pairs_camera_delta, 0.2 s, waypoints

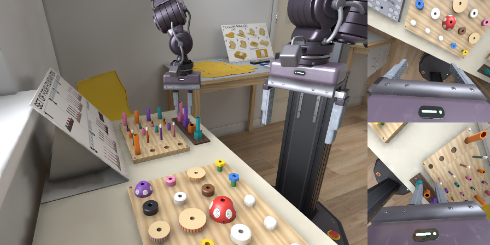R 0 -41 786, 4 91 41, -99 -3 15, 30. L 214 7 462, 4 91 42, -69 -28 67, 110. Camera 1133, -3 -91 -42

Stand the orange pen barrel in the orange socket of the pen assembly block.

R: position x=-91 y=+21 z=-48 rotation rx=+0.0 ry=-0.2 rz=+0.3 | L: position x=+0 y=+1 z=-1
